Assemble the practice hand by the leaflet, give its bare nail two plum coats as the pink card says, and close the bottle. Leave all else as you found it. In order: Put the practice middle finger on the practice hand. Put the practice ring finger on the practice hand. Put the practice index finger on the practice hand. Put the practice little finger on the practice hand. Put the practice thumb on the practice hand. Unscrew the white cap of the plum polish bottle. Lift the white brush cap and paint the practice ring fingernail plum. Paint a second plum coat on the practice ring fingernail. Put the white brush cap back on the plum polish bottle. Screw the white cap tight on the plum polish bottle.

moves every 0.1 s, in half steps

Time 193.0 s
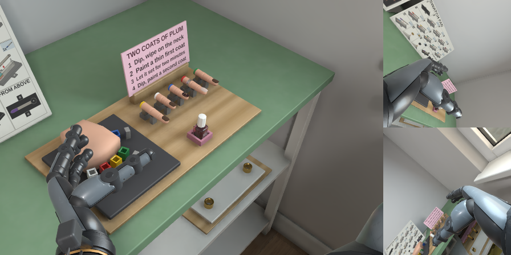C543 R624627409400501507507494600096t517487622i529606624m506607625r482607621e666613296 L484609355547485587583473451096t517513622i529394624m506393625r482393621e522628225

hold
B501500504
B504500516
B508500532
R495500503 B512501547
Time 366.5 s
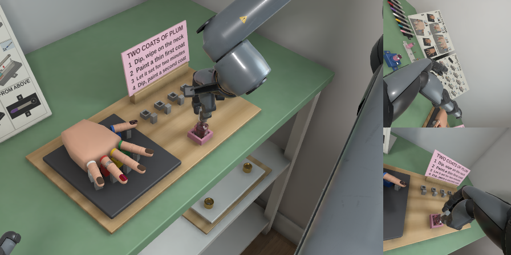C543 R520655428497600503475496597008t517534623i524557625m506559624r486543556e584544425 L449609317502485599596473494096t517513622i529394623m506393625r482393621e542628218

hold
hold
hold
Rt501514496m500494498
hold
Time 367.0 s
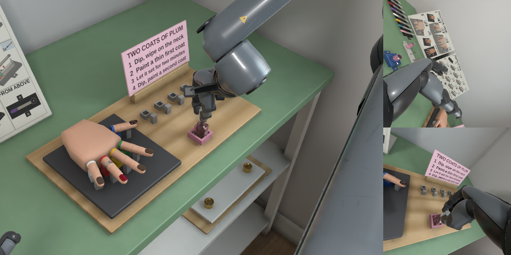C543 R520655428497600503475496597008t517534623i524557625m506559625r486543556e584544425 L449609317502485599596473494096t517513622i529394623m506393625r482393621e542628218

hold
hold
hold
hold
hold
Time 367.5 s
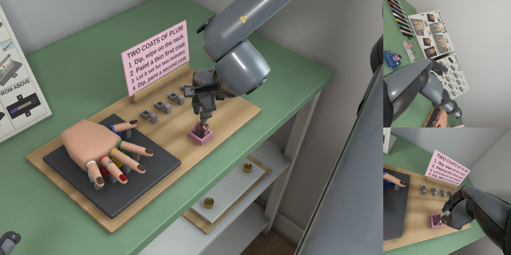C543 R520655428497600503475496597008t517534623i524557625m506559625r486543556e584544425 L449609317502485599596473494096t517513622i529394623m506393625r482393621e542628218

hold
hold
hold
hold
hold
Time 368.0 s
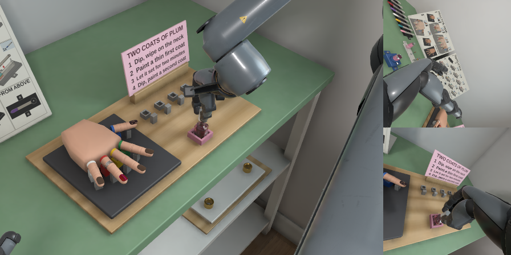C543 R520655428497600503475496597008t517534623i524557625m506559625r486543556e584544425 L449609317502485599596473494096t517513622i529394623m506393625r482393621e542628218

hold
hold
hold
hold
hold
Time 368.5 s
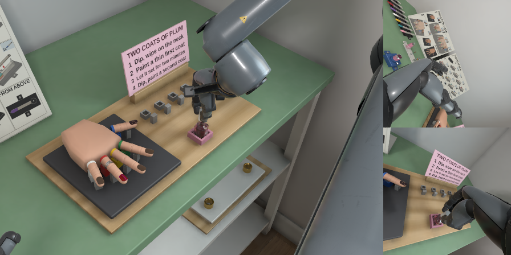C543 R520655428497600503475496597008t517534623i524557625m506559625r486543556e584544425 L449609317502485599596473494096t517513622i529394623m506393625r482393621e542628218

hold
hold
Rt503514496m500493497
hold
hold
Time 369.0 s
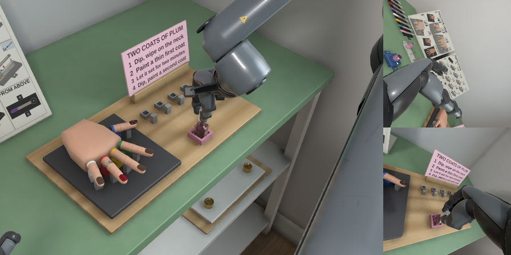C543 R520655428497600503475496597008t517534623i524557625m506559625r486543556e584544425 L449609317502485599596473494096t517513622i529394623m506393625r482393621e542628218

hold
hold
hold
hold
hold
